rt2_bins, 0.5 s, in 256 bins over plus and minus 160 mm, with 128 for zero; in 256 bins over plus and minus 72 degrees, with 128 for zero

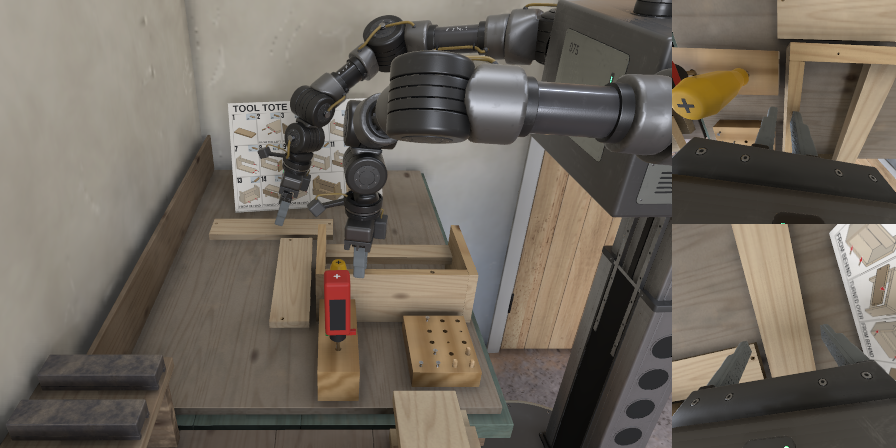R 668 -329 82, 30 -1 -95, -4 -100 0, 98. L 498 37 159, 0 -2 -100, -23 -97 2, 20. Base. Camera 585 860 741, -4 -86 -51, -100 4 1

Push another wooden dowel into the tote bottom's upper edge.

0 128 128 128 128 128 128 28 128 128 139 128 127 128 208 128 128 128
